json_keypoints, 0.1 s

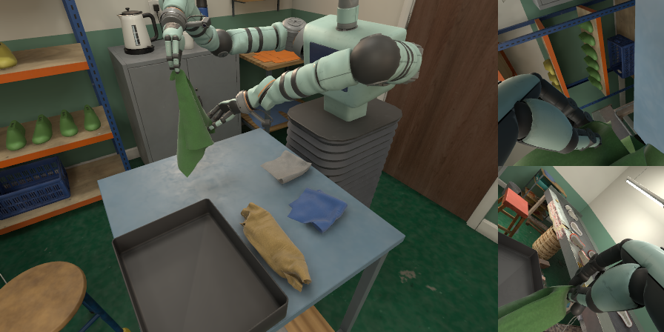R 650 11 357, 20 32 -93, 49 79 38, 0, tips 13 43 103, 18 54 104, 4 33 102. L 576 1 173, 85 0 -53, 0 100 0, 0, tips 13 -31 106, 18 -42 105, 3 -41 107. Base. Camera 854 686 576, -41 -68 -60, -85 52 -1
{"right": {"points": [625.8, -27.2, 467.8, 644.7, 3.2, 352.8, 654.5, 19.0, 360.3], "thumb": [13.4, 42.9, 102.9], "index": [17.9, 54.0, 104.5], "middle": [4.2, 32.6, 102.0]}, "left": {"points": [473.8, 1.3, 237.0, 575.6, 10.9, 173.4, 575.5, -9.1, 173.4], "thumb": [12.6, -31.2, 105.9], "index": [18.3, -42.1, 105.5], "middle": [3.2, -40.7, 107.0]}, "base": [0.0, 0.0, 0.000]}

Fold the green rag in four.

{"right": {"points": [626.0, -27.2, 467.9, 644.8, 3.1, 352.8, 654.6, 18.8, 360.3], "thumb": [13.9, 51.4, 99.0], "index": [17.5, 47.7, 102.5], "middle": [4.2, 33.4, 102.7]}, "left": {"points": [473.7, 1.3, 237.1, 575.5, 11.1, 173.4, 575.4, -9.4, 173.4], "thumb": [15.6, -58.8, 93.3], "index": [15.7, -25.2, 97.5], "middle": [4.2, -30.8, 100.9]}, "base": [0.1, 0.1, 0.000]}
